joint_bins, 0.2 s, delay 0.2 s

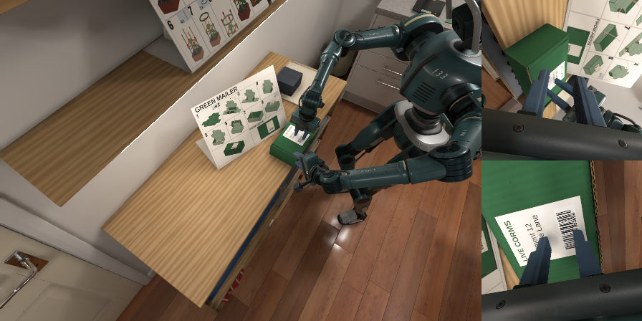R joints 90 1 -104 59 97 -77 10, 536 26 942, 2 0 -100, -74 67 -1, 29. L joints 108 38 -143 69 12 50 -6, 601 194 1018, 22 -80 -56, 27 -50 82, 30. Torso joints 439. Base. Camera 875 707 1863, -6 -53 -85, -99 11 0

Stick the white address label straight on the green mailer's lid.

125 124 129 115 127 127 120 131 129 128 128 129 128 127 128 70 128 128 128 128
